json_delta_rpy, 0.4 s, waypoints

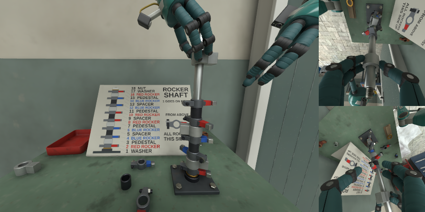R 424 -205 279, 12 56 -82, -89 42 16, 43, tips 0 -30 145, 12 29 146, -12 30 146. L 447 -87 332, -2 -50 -86, 100 0 -2, 28, tips 0 22 145, 12 -22 146, -12 -23 146. Base. Head 0 11. Camera 188 0 262, 98 0 -19, 0 -100 0

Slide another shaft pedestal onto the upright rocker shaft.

{"right": {"position": {"x": -0.1, "y": 0.0, "z": 0.2}, "thumb": {"thumb_x": 0.0, "thumb_y": -0.3, "thumb_z": 0.1}, "index": {"index_x": 0.0, "index_y": -0.4, "index_z": 0.2}, "middle": {"middle_x": 0.0, "middle_y": -0.3, "middle_z": 0.0}}, "left": {"position": {"x": -0.7, "y": 0.5, "z": -67.6}, "rotation": {"roll": -0.1, "pitch": -0.1, "yaw": 0.0}, "grip": 0.10, "thumb": {"thumb_x": 0.0, "thumb_y": -13.6, "thumb_z": -5.2}, "index": {"index_x": 0.0, "index_y": 10.5, "index_z": -3.1}, "middle": {"middle_x": 0.0, "middle_y": 11.7, "middle_z": -3.8}}, "base": {"forward": 0.1, "left": 0.0, "turn_left": 0.0}}
